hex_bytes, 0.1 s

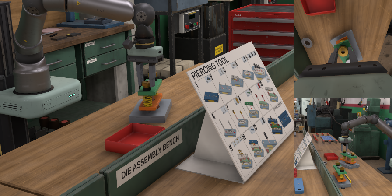R -23 420 1574, 0 100 0, -86 0 51, 32. Base. Camera 552, -2 29 96, 100 5 0

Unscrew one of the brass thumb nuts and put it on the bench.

8018008008057F555BD18800800800
